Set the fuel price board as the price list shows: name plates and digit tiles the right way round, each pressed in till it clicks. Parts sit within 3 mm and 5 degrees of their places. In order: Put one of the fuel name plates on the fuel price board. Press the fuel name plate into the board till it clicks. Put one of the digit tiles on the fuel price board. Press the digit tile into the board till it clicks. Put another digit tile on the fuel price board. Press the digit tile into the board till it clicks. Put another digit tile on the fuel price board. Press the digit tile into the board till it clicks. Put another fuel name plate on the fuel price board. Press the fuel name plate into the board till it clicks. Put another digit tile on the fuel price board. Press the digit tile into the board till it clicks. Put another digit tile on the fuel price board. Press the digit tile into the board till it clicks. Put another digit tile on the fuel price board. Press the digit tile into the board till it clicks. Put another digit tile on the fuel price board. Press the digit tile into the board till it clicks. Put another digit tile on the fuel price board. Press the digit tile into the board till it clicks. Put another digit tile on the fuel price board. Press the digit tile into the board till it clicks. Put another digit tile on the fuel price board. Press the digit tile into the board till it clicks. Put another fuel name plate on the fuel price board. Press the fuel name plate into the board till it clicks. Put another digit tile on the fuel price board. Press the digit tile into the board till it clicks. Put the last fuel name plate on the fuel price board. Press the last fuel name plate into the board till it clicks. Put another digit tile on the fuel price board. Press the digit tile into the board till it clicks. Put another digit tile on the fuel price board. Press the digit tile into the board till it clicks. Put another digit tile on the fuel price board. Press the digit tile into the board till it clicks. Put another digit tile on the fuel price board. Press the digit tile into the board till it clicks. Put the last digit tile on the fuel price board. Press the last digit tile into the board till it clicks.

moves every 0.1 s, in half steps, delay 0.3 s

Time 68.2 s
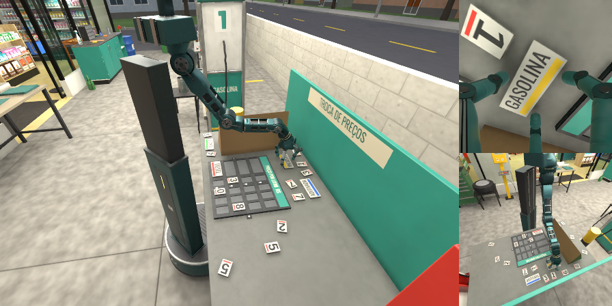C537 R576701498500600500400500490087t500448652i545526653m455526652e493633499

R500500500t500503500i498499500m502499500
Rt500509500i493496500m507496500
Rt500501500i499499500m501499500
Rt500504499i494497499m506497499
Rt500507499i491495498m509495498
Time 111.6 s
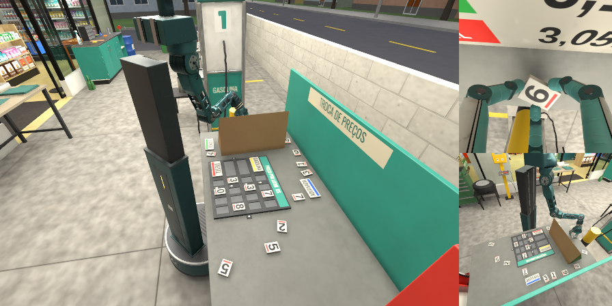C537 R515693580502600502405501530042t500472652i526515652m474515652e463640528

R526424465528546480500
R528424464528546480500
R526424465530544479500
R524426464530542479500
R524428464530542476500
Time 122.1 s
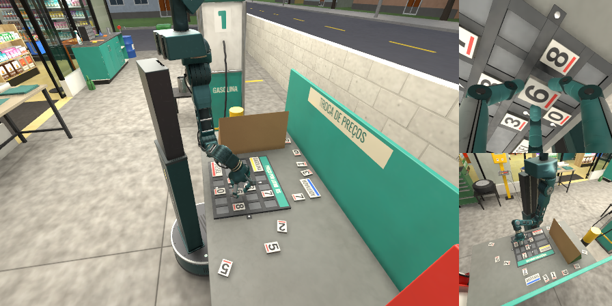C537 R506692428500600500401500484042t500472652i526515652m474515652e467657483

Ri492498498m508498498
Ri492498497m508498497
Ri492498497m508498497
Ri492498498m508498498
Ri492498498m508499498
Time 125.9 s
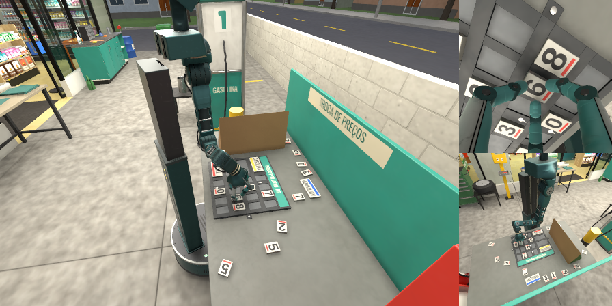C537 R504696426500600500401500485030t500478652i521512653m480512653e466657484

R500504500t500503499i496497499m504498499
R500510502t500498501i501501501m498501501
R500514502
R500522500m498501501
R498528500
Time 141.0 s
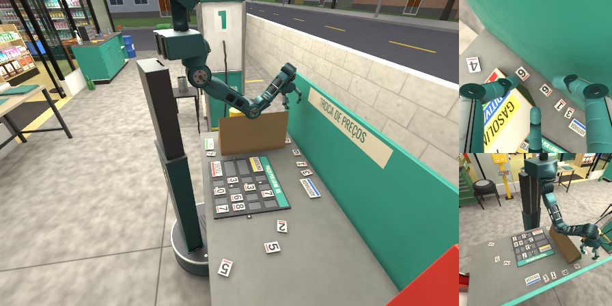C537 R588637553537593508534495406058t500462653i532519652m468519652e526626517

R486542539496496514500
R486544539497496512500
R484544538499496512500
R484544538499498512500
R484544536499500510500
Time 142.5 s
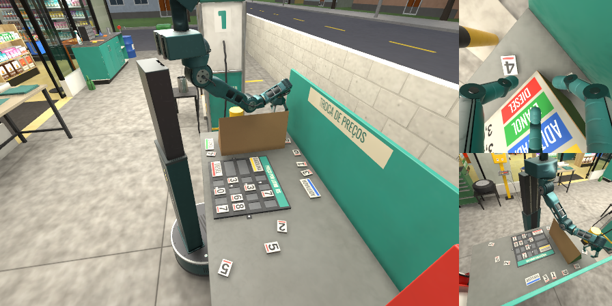C537 R575671580507600502540500408058t500462653i532519652m468519652e522625531

R477546524500506504500
R476548521498506504500
R476548521498506504500
R478542516
R483536512500504502500
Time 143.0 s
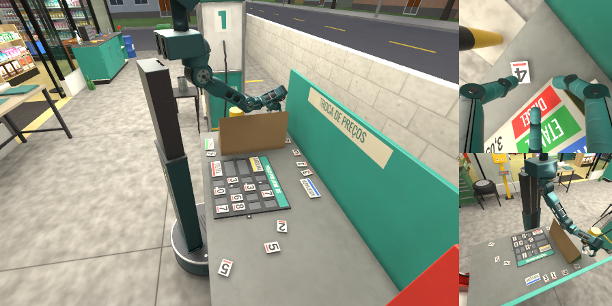C537 R570683586503600502536501407058t500462653i532519652m468519652e519626533

R487526509
R491516505
R496508504500502500500
hold
hold
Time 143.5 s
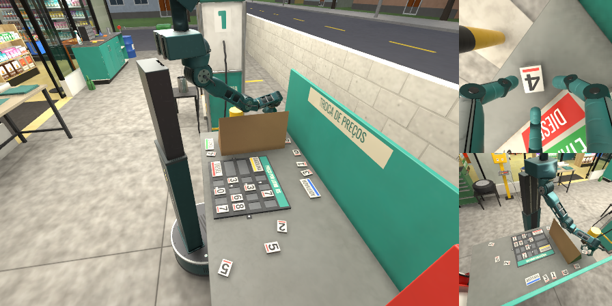C537 R564693590500600500532500405058t500462653i532519652m468519652e517626536

hold
R496522500500498500500
R492542499500496500500
R494546501
R500530502
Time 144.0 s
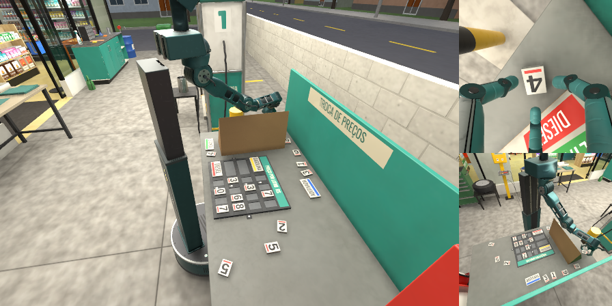C537 R564694591500600500531500405058t500462653i532519652m468519652e516627536

R500516500
hold
hold
Rt500503500i498499500m502499500
Rt500509500i493496500m507496500
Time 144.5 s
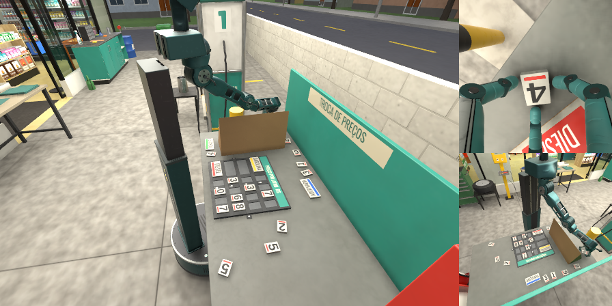C537 R563703591500600500533500406058t500462653i532519652m468519652e518624537

Rt500502500i498499500m502499500
Rt500505498i493496498m507496498
Rt500504500i497498500m503498500
R500500500i500500501
Rt500501500i498499500
Rt500503498i493496497m505497498
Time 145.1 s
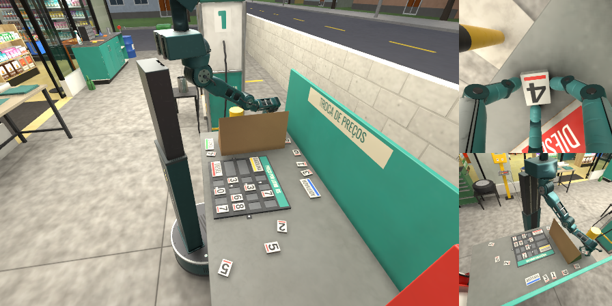C537 R563703591500600500533500406048t500468652i528516652m472516652e518624537

R500500500t500504498m506497498
R500490500t500506498i492495498m507496498
R500478500
R500464500
R500460500
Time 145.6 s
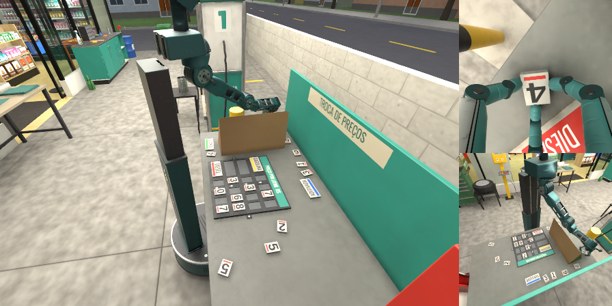C537 R563703591500600500533500406044t500469652i527515652m474515652e518624537

R500472500
hold
hold
R500500500
R500498500
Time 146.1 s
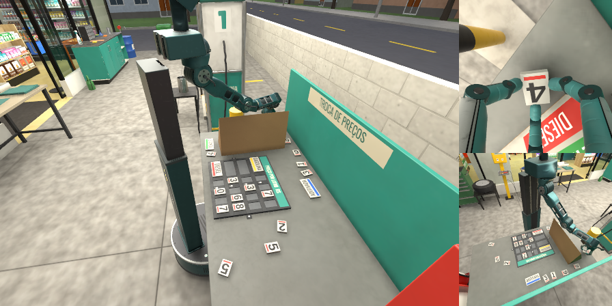C537 R563695591500600500533500406044t500469652i526515652m475515652e516627536

R504490496500498500500
R509482493502496500500
R517472490502494500500
R522466484504492500500
R528456481504490498500
R529450477504490498500
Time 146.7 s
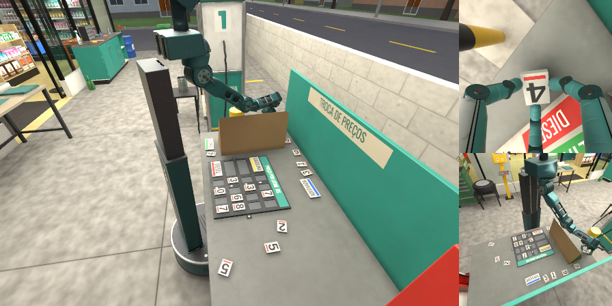C537 R564693590500600501534501406044t500469652i526515652m475515652e516627535

R531446475504490496500
R529444473507488495500
R529440471507488493500
R530438469505488492500
R528438467505488490500
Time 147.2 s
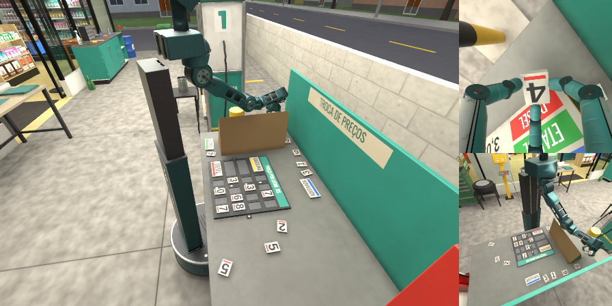C537 R570682585501600504542503409044t500469652i526515652m475515652e520624533

R526438469506490487500
R521442470506492485500
R519444472506492483500
R517448472506494483500
R515450473508496483500
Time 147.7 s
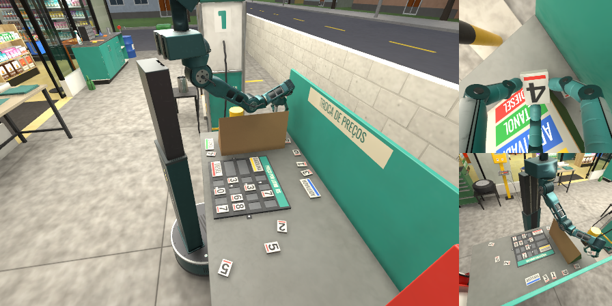C537 R578667577509599511551504414044t500469652i526515652m475515652e524624528

R513452473508498481500
R511452473508498481500
R507452471508498479500i493495497m506497498
R507452469511498477500
R505454468513498477500
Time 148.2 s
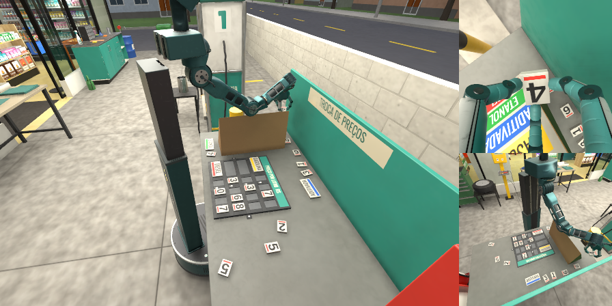C537 R583653571525595518556501417044t500469652i526515652m475515652e523627523

R506456466513498477500i493495497
R504458464511498477500i493495498
R504500502500500500500i493495498
Ri493494498
R500498500i493494497
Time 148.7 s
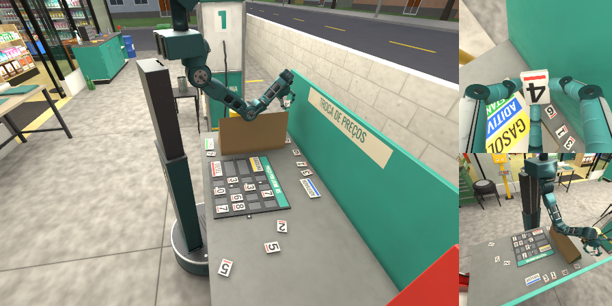C537 R584642564540588526557498418044t500469652i526515652m475515652e522631517

Ri493494497
Ri493494497
R500498500i493494497
R500488500i493494497e500488500
R500470500i493494497e500472500
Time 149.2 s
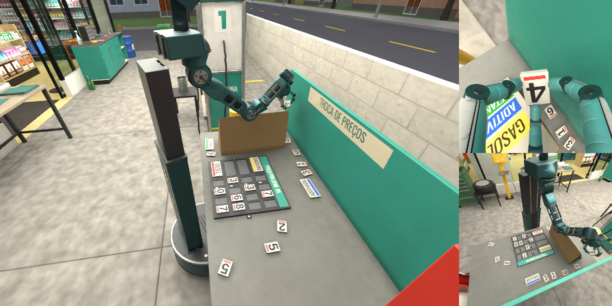C537 R585642564540588526557498418044t500469652i526515652m474515652e522631517

R500454500i493494497e500458500
R500450500i493494497e502454500
R500454500i493494497e500456500
R500466500i493494498e496462500
Ri493494498
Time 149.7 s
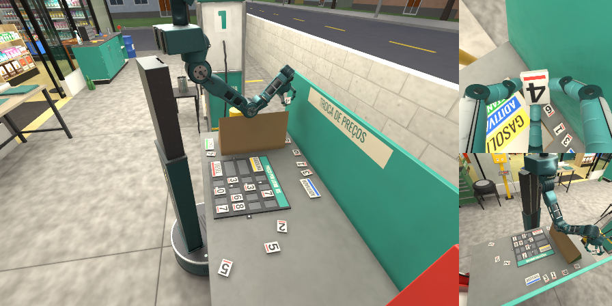C537 R585635564540588526557498418044t500469652i526515652m474515652e522626518

Ri493494497
Ri493494497
Ri493494497
Ri493494497
R500498496500500498500i493494497
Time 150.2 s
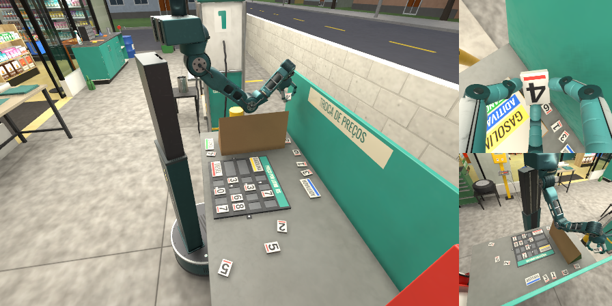C537 R585630564540588526557498418044t500469652i526515652m475515652e522619517

R506500483501502494500i493494497
R512504463501502490500i493494497
R519508440504504486500i493494497
R522510424502504482500i493494497
R522512412501504476500i493494497
R518514407497502474500i494494497
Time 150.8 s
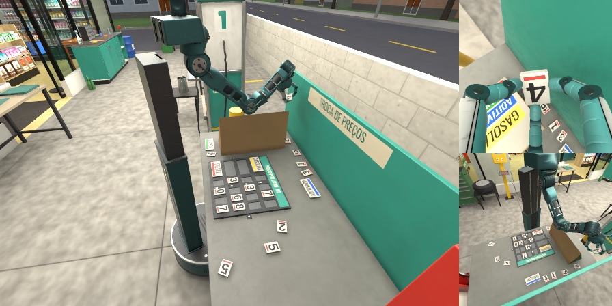C537 R586630560544586526556496417044t500469652i526515652m474515652e521620515

R510520407493500471500i494494497
R506524412489498473500i493494497
R498528423487496474500i493494498
R495530433484494478500i493494498
R487538432478490478500i493494497
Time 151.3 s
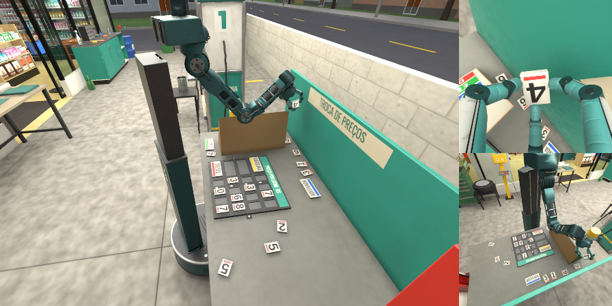C537 R591633538561575525553485416044t500469652i526515652m475515652e514628504

R480550423471488475500i493494497
R467566418461480472500i493494497
R455576415451474472500i494494498
R443580417442464476500i494494498
R434580420436458481500i494494497
